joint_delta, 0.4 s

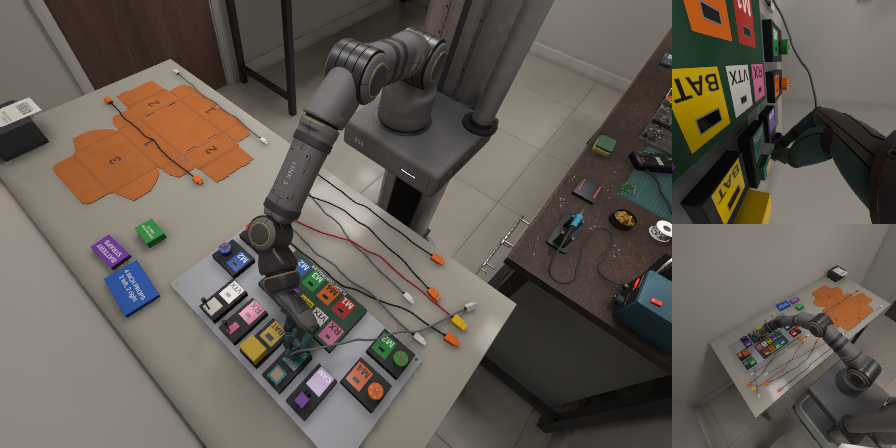R joints -5 65 3 68 -91 -44 5, 651 208 50, 66 24 -71, -16 97 18, 0, tips 12 34 105, 14 45 106, 5 38 53. Torso joints 578. Base. Camera 747 357 696, -45 -36 -82, -67 74 5

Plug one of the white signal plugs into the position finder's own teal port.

R497487495511492502514501t502516493i503482492m500499502 T499 B500500500
